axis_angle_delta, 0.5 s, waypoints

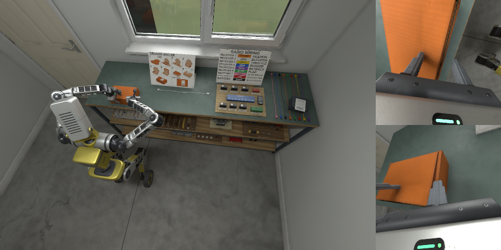R 516 -129 85, 71 36 -60, 26 -93 -24, 0. L 477 0 88, 27 -5 -96, -96 2 -27, 65. Base. Camera -251 -781 1233, 43 11 -90, 15 -99 -5

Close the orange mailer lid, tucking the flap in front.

right position: 0.0 -0.1 -0.7; rotation: -0.51 0.85 -0.14 1.0; gripper: 0.0
left position: -0.3 0.0 -1.5; rotation: -0.04 1.00 0.00 5.9; gripper: 6.5
